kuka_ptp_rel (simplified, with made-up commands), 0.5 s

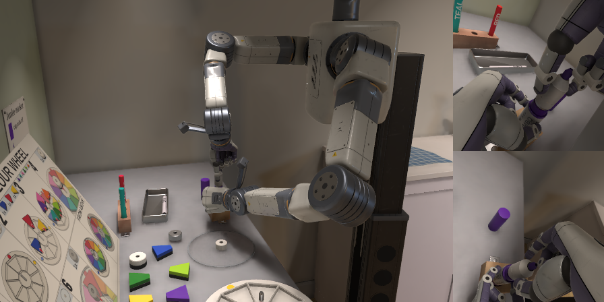R joints 93 -8 -123 88 -78 93 10, 407 5 145, 0 0 -100, -14 -99 0, 19, tips 15 23 125, 15 71 125, 6 43 74, -10 40 66, -22 39 59. L joints 20 45 -69 103 38 -1 73, 407 10 76, -13 -89 -44, -99 15 0, 12, tips 15 -30 123, 15 -68 125, 7 -45 63, -11 -43 56, -22 -42 51. Torso joints 889. Camera 386 1118 568, 0 -95 -30, -100 0 0

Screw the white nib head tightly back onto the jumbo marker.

R: PTP_REL {A1 2.10, A2 -0.48, A3 -0.34, A4 0.04, A5 2.84, A6 -0.51, A7 0.66}
R: GRIP(10.0)
R: SET_thumb({thumb_x -1.2, thumb_y 4.4, thumb_z 0.1})
R: SET_index({index_x 0.3, index_y -6.1, index_z 0.1})
L: PTP_REL {A1 -0.28, A2 0.53, A3 1.00, A4 1.60, A5 0.07, A6 -1.27, A7 0.11}
L: GRIP(0.0)
SET_torso({t1 -8.4})
